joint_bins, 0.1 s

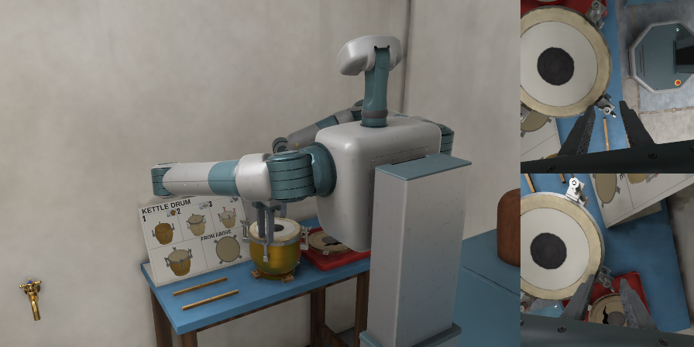R joints 93 20 -113 86 -86 68 1, 654 -91 205, 0 -1 -100, 89 -45 0, 46. L joints 77 29 -94 119 -105 87 2, 484 83 205, 0 0 -100, -100 -3 0, 46. Torso joints 828. Base. Camera -806 794 950, 83 -45 -33, -48 -88 -3

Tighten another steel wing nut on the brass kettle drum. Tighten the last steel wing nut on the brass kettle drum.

127 128 129 129 126 129 86 91 124 128 133 128 127 132 170 91 128 128 128 128
